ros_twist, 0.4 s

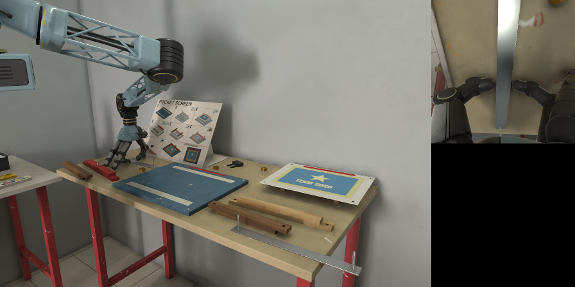R 525 446 3, 0 -1 -100, -92 -38 0, 34, tips 0 -30 158, 30 125 157, 0 28 160, -30 125 157. Camera 168 -948 433, 48 84 -25, 86 -50 -2

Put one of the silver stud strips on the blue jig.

twist: {linear: {x: -0.001, y: -0.002, z: 0.000}, angular: {x: 0.00, y: 0.00, z: 0.00}}
gripper: {position: 0.021}
thumb: {thumb_x: 0.000, thumb_y: 0.013, thumb_z: 0.000}
index: {index_x: 0.000, index_y: 0.000, index_z: 0.000}
middle: {middle_x: 0.000, middle_y: -0.020, middle_z: -0.002}
ring: {ring_x: 0.000, ring_y: 0.000, ring_z: 0.000}
